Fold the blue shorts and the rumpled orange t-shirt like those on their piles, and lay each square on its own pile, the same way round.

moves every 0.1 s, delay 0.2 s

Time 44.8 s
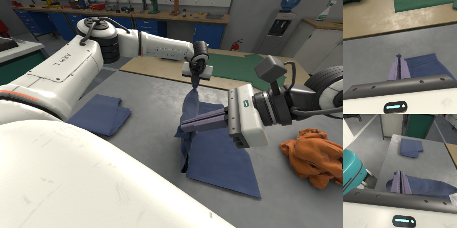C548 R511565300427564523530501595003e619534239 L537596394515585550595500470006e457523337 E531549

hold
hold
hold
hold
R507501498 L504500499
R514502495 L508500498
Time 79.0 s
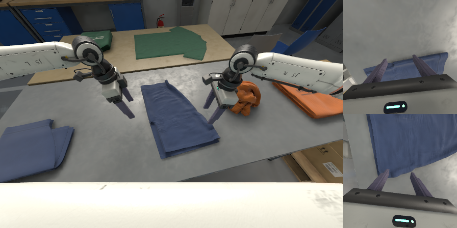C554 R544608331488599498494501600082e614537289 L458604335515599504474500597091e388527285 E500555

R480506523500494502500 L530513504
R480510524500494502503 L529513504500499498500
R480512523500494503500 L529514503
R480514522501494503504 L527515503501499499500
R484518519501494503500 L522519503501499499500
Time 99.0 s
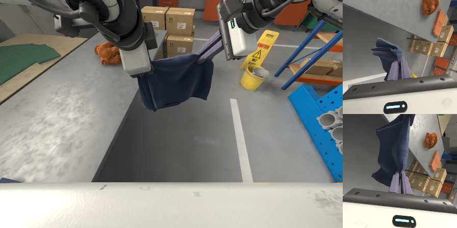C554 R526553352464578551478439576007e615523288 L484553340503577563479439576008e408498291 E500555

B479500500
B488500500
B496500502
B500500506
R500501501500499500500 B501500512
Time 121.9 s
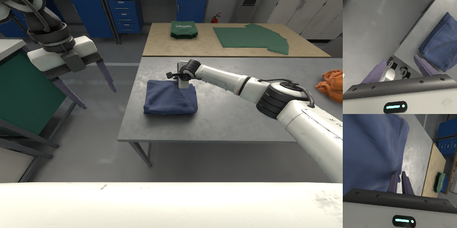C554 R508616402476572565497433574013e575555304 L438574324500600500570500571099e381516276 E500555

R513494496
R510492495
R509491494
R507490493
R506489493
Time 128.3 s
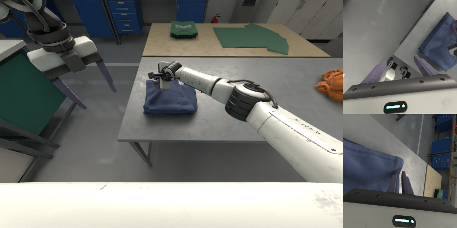C554 R476616401458568560497432574012e552556304 L438574324500600500570500571099e381515276 E500555

R506478488495498498500
R515467484493498494520
R521467479493498492500
R524471476493498492509
R527474474493498492500
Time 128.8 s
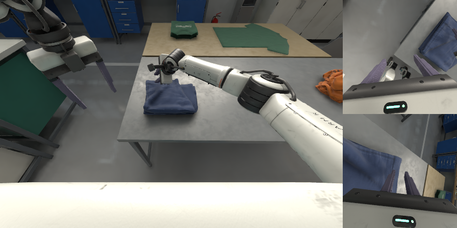C554 R480605395460574554491439578033e559550306 L438574323500600500570500571099e381515275 E500555

R528475473493498492509
R530478472494498492500
R531481471493497492506
R533484471493495492500
R534485471493492492507
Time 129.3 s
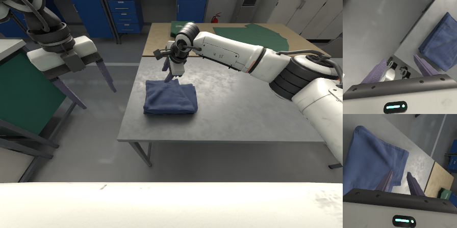C554 R494593382469584545481448584051e575539307 L438574323500600500570500571099e381515275 E500555

R534486471492491493500
R535487472493491493506
R536488472493492493500
R536489471493492493506
R536489472493492494500
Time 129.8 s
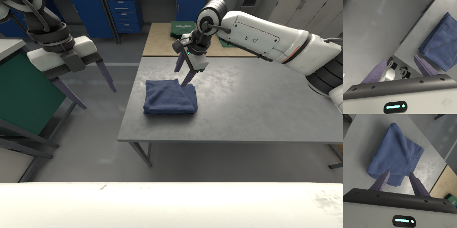C554 R514584365477593529462464585070e589533304 L438574323500600500570500571099e381515275 E500555

R537490472493492494506
R538491472494492494500
R538492473494492494505
R538493473494493494500
R538494473494493494505
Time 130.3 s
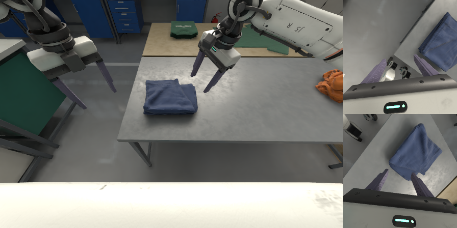C554 R534579350484597516446478581087e603529297 L438574323500600500570500571099e381515275 E500555

R538495473494493494500
R538496473494493494505
R538497474494493494500
R536497475495494495503
R530499479496495496500
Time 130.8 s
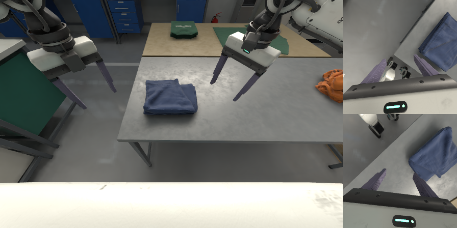C554 R555576335494600504434493574097e615527288 L438574323500600500570500571099e381515275 E500555

R521500485497496497500
R511500493498498498500
hold
R500500500
hold
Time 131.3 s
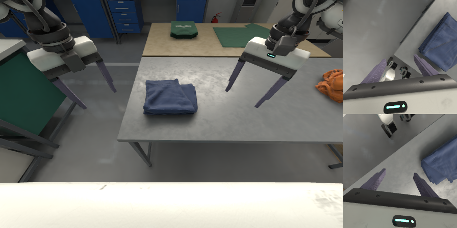C554 R567575327499600499428500570100e623527280 L438574323500600500570500571099e381515275 E500555

hold
B500500496
B500500490
B501500483
B501500476
B501500470
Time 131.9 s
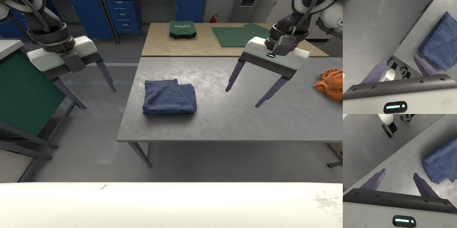C554 R567575327499600499428500570100e623527281 L438574323500600500570500571099e381515275 E500555

R501500499 L501500500 B501500463
B502500457
B502500451
B502500446
B502500441
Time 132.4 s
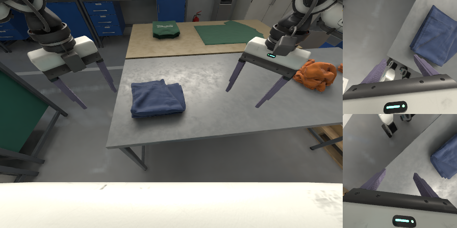C554 R567575327499600499428500570100e623527281 L439574324500600500570500571099e382515275 E500555

L501500500 B502500436
R501501500 B502500432
B502499428
B503499425
L500500500500501500500 B503500422
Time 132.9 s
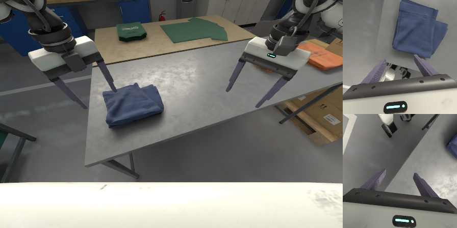C554 R567575327499600499428500570100e623527280 L439574324500600500570500571099e382515275 E500555

B503500420
L500500500 B502500419
B502500418
B503500418
B503500418
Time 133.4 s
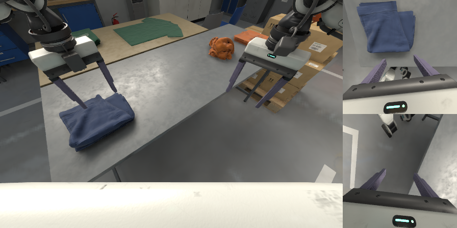C554 R567575327499600499428500570100e623527280 L439574324500600500571500571099e382515276 E500555

R500500500 B503500419
B503500420
B503499423
B502499425
B502500428
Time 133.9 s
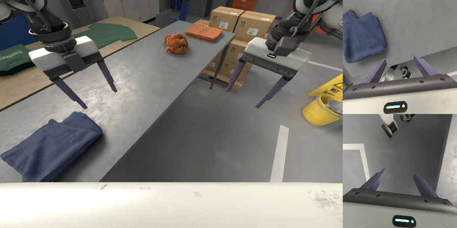C554 R567575327499600499428500570100e623527280 L439574324500600500571500571099e382515276 E500555

B502500432
B502500437
B502500441
B502500446
R499500500 B502500452
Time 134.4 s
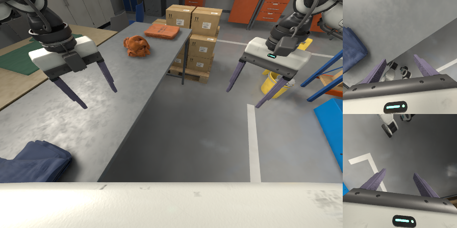C554 R567575327499600499428500570100e623527280 L439574324500600500571500571099e382515276 E500555

L499500500 B502500458
B501500463
B501500470
R500499500 B501500477
L499500499 B501500483
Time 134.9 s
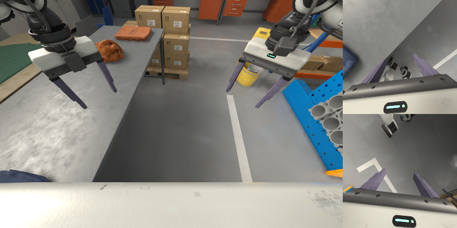C554 R567575327499600499428500570100e624527279 L439574324500600500571500571099e382515277 E500555

R499500501 L499500499500499500500 B500500490
B501500497
R499500500 B504500500
B510500500
B517500500
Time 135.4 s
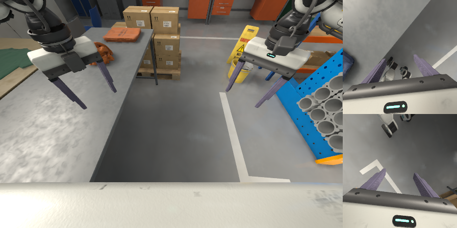C554 R567575327499600499428500570100e622527281 L438574323500600500570500571099e381515276 E500555

B524500499
B530500499
B535500499
B541500499
B546500499
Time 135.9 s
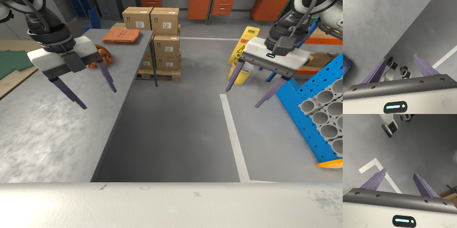C554 R567575327499600499428500570100e622527281 L439574323500600500570500571099e381515276 E500555

B551500499
B555500499
B559500499
B562500499
B565500498
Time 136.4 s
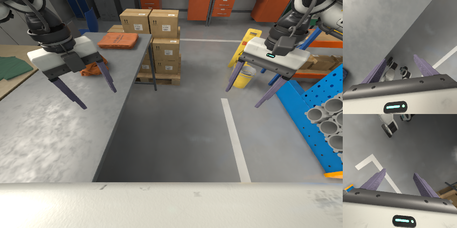C554 R567575327499600499428500570100e622527281 L439574323500600500570500571099e381515275 E500555

B568500498
B570500498
B571500499
B571500499
B571500498
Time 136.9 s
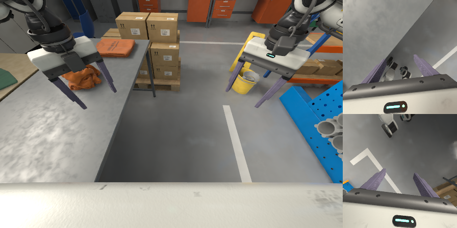C554 R567575327499600499428500570100e622527285 L439574323500600500570500571099e381515280 E500555

B571499498
B570499498
B568500499
B565500499
B562500499
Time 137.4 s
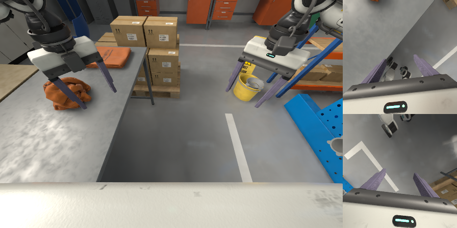C554 R567575327499600499428500570100e622527281 L439574323500600500570500571099e381515275 E500555

B559500498
L500500500 B556500498
B552500499
B547500499
B541500499
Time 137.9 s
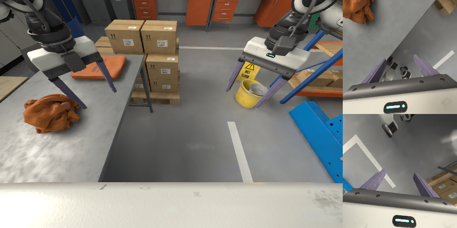C554 R567575327499600499428500570100e622527281 L438574323500600500570500571099e381515275 E500555

B535500499
B530500500
B524500500
B518500499
B511500499
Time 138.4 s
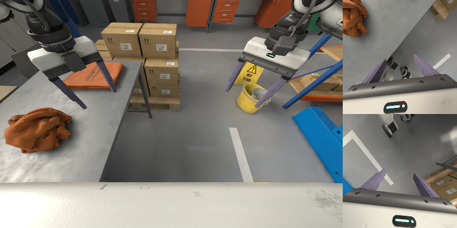C554 R567575327499600499428500570100e622527281 L438574323500600500570500571099e381515275 E500555

B505500500
B502500503
B501500508
B503500515
B505500523
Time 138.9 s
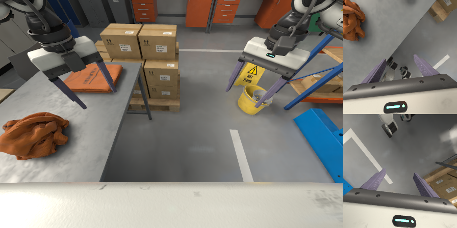C554 R567575327499600499428500570100e622527281 L438574323500600500570500571099e381515275 E500555

L499500500 B506500529
B507500535
R499500500 B509501542
B510501548
B511500553
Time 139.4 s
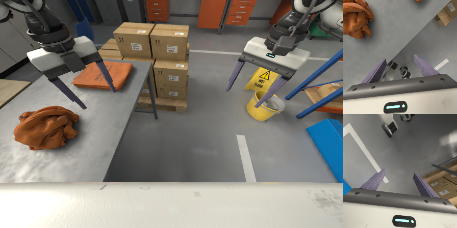C554 R567575327499600499428500570100e622527281 L438574323500600500570500571099e381515275 E500555

B512500558
L500500499 B512501563
B513501567
B514501571
R500500501e499495500 B515501574
